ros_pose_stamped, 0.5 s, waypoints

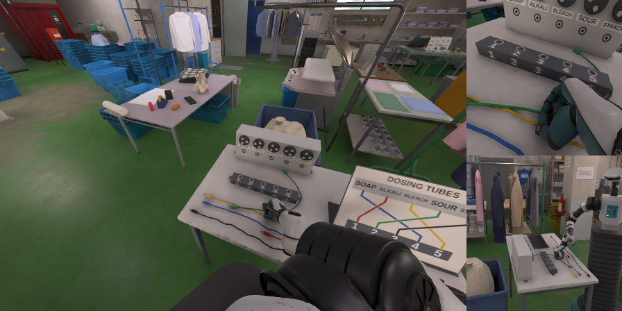R 267 -397 816, 37 23 -90, 53 -85 0, 0, tips 18 35 106, 19 50 108, 7 45 63, -10 41 57, -22 41 51. Base. Head -36 42. Camera 59 -54 1518, 60 -43 -67, -59 -81 0
pose: {position: {x: 0.2673, y: -0.3969, z: 0.8161}, orientation: {x: -0.937, y: -0.270, z: -0.212, w: 0.059}}
gripper: {position: 0.0000}
thumb: {thumb_x: 0.0182, thumb_y: 0.0345, thumb_z: 0.1062}
index: {index_x: 0.0194, index_y: 0.0498, index_z: 0.1077}
middle: {middle_x: 0.0067, middle_y: 0.0446, middle_z: 0.0632}
ring: {ring_x: -0.0100, ring_y: 0.0412, ring_z: 0.0566}
little: {little_x: -0.0215, little_y: 0.0408, little_z: 0.0515}
base: {forward: 0.0000, left: 0.0000, turn_left: 0.000}
head: {pan: -0.627, tilt: 0.733}

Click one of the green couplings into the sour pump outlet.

pose: {position: {x: 0.2742, y: -0.4000, z: 0.8403}, orientation: {x: -0.937, y: -0.270, z: -0.212, w: 0.059}}
thumb: {thumb_x: 0.0189, thumb_y: 0.0456, thumb_z: 0.1004}
index: {index_x: 0.0220, index_y: 0.0380, index_z: 0.0997}
middle: {middle_x: 0.0067, middle_y: 0.0450, middle_z: 0.0627}
ring: {ring_x: -0.0097, ring_y: 0.0430, ring_z: 0.0558}
little: {little_x: -0.0213, little_y: 0.0411, little_z: 0.0513}
